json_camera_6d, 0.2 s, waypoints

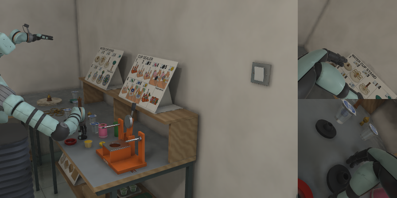R -418 228 1825, -1 96 27, 5 -27 96, 72, tips 13 -3 104, 18 82 105, 3 82 105. L -665 -410 1954, 99 13 11, 7 23 -97, 81, tips 13 10 103, 18 -89 104, 3 -89 105. Base. Camera 731, 0 -96 -27
{"right": {"position": [-0.418, 0.228, 1.825], "rotation": [-0.999, -0.019, 0.049, 0.052, -0.268, 0.962], "gripper": 0.072, "thumb": [0.013, -0.003, 0.104], "index": [0.018, 0.082, 0.105], "middle": [0.003, 0.082, 0.105]}, "left": {"position": [-0.665, -0.410, 1.954], "rotation": [0.146, -0.964, -0.221, 0.074, 0.233, -0.970], "gripper": 0.081, "thumb": [0.013, 0.010, 0.103], "index": [0.018, -0.089, 0.104], "middle": [0.003, -0.089, 0.105]}, "base": [0.000, 0.000, 0.000]}

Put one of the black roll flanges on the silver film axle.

{"right": {"position": [-0.418, 0.234, 1.826], "rotation": [-0.998, -0.016, 0.054, 0.056, -0.266, 0.962], "gripper": 0.072, "thumb": [0.013, -0.003, 0.104], "index": [0.018, 0.082, 0.105], "middle": [0.003, 0.081, 0.105]}, "left": {"position": [-0.665, -0.410, 1.954], "rotation": [0.145, -0.964, -0.221, 0.074, 0.234, -0.970], "gripper": 0.081, "thumb": [0.013, 0.010, 0.103], "index": [0.018, -0.089, 0.104], "middle": [0.003, -0.089, 0.105]}, "base": [0.000, 0.000, 0.000]}
